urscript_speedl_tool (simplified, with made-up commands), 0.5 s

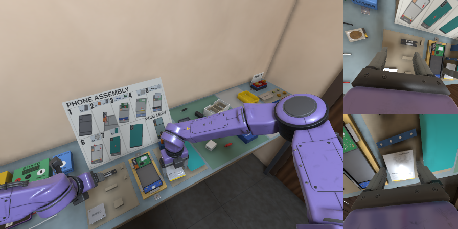R 10 623 362, 0 100 0, 93 0 38, 81. L -286 565 272, -6 84 54, 89 -20 41, 70. Base. Camera 1449, 0 66 75, 100 0 0

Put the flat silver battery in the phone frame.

right: speedl(in_tool([0.002, 0.000, 0.000, 0.00, 0.00, 0.00]), a=5)
right: rq_move(55)
left: speedl(in_tool([0.000, 0.000, 0.000, 0.00, 0.00, 0.00]), a=5)
left: rq_move(66)
set_base([0.000, 0.000, 0.000])
